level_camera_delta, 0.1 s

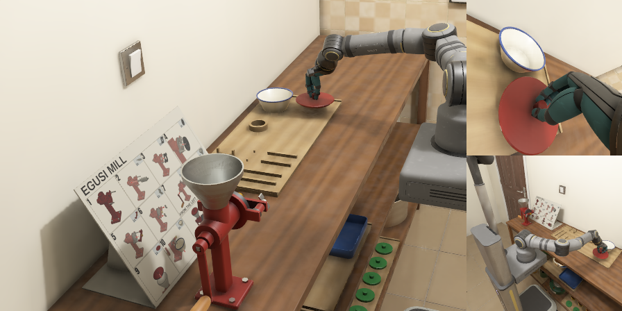R 198 836 1934, 0 100 1, -39 0 92, 11, tips 13 27 104, 18 50 105, 3 51 105. Base. Camera 909, -4 47 88, 100 8 0

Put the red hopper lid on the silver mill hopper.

R498474443500474500489t502517494i499491496m500494497 B500500500
